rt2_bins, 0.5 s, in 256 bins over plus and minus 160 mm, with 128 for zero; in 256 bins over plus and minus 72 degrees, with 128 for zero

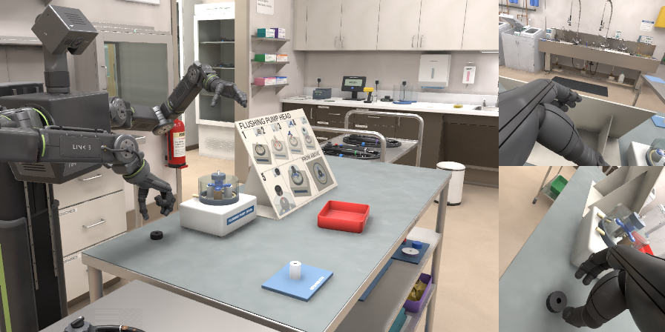R 403 -133 966, 0 -1 -100, 53 85 -1, 39, tips 12 14 104, 20 65 105, 5 65 105, -8 34 55, -18 33 50. L 456 301 1200, 26 -75 -61, -96 -23 -14, 81, tips 13 10 103, 18 -89 104, 3 -89 105, -11 -90 102, -24 -88 86. Base. Camera 898 -1101 1345, -25 94 -24, 97 26 1

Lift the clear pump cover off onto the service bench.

0 128 128 128 128 128 128 70 129 109 127 122 148 127 128 105 95 128 128 128 128 128 128 128 128 128 128 128 128 0 128 128 128 128 128 128 128 128 128 128 128 128 128 128 128 128 128 128
